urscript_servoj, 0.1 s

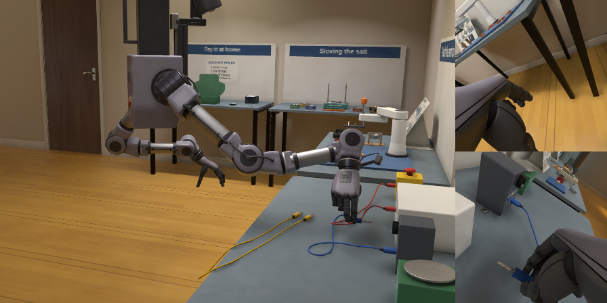R joints 39 30 60 -9 -108 104, 497 -626 839, 11 2 -99, -60 -80 -9, 8, tips 15 34 124, 21 58 125, 5 55 125, -12 40 58, -27 38 54. L joints -36 22 128 8 -54 16, 299 334 688, 0 0 -100, -100 1 0, 96, tips 15 12 123, 26 -105 124, 5 -106 125, -16 -106 122, -40 -102 103. Torso joints 356. Base. Camera -204 -1819 1301, 26 95 -20, 97 -26 2
servoj([0.6866, 0.5294, 1.0457, -0.1653, -1.8930, 1.8227]) # right
rq_move(235) # right
set_thumb([0.015, 0.034, 0.124]) # right
set_index([0.021, 0.058, 0.125]) # right
set_middle([0.005, 0.055, 0.125]) # right
set_ring([-0.012, 0.040, 0.058]) # right
set_little([-0.027, 0.038, 0.054]) # right
servoj([-0.6292, 0.3880, 2.2324, 0.1459, -0.9386, 0.2805]) # left
rq_move(0) # left
set_thumb([0.015, 0.012, 0.123]) # left
set_index([0.026, -0.105, 0.124]) # left
set_middle([0.005, -0.106, 0.125]) # left
set_ring([-0.016, -0.106, 0.122]) # left
set_little([-0.040, -0.102, 0.103]) # left
set_torso([0.356])
set_base([0.000, 0.000, 0.0000])

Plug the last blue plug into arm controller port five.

servoj([0.5692, 0.6342, 1.2365, 0.0019, -1.9359, 1.8020]) # right
rq_move(255) # right
set_thumb([0.017, 0.053, 0.117]) # right
set_index([0.020, 0.049, 0.122]) # right
set_middle([0.005, 0.047, 0.120]) # right
set_ring([-0.011, 0.041, 0.057]) # right
set_little([-0.027, 0.039, 0.052]) # right
servoj([-0.6273, 0.3859, 2.2318, 0.1443, -0.9401, 0.2785]) # left
set_base([0.000, 0.000, 0.0002])
